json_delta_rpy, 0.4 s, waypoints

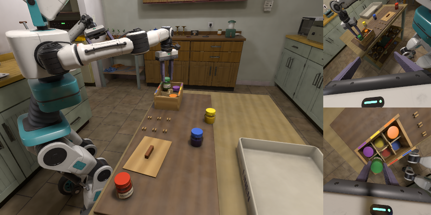R 605 -220 142, 0 0 -100, -99 11 0, 44. L 421 181 296, 9 -76 -65, -97 7 -22, 128. Base. Camera -61 -994 503, 55 69 -48, 77 -63 -2

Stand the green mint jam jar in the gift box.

{"right": {"position": {"x": -0.2, "y": -0.5, "z": -49.4}, "grip": 0.30}, "left": {"position": {"x": -0.2, "y": 0.1, "z": 0.1}}, "base": {"forward": -0.1, "left": 0.0, "turn_left": 0.0}}
